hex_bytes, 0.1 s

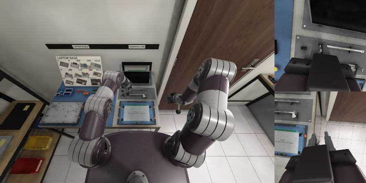R 257 704 419, -12 85 51, 97 -1 25, 30. L -95 813 619, 1 90 44, 100 0 -2, 16. Base. Head 0 55. Camera 851, 0 82 57, 100 0 0

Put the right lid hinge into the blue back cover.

800800800800800800AF18027FF7FC800800800FFF800800800800800
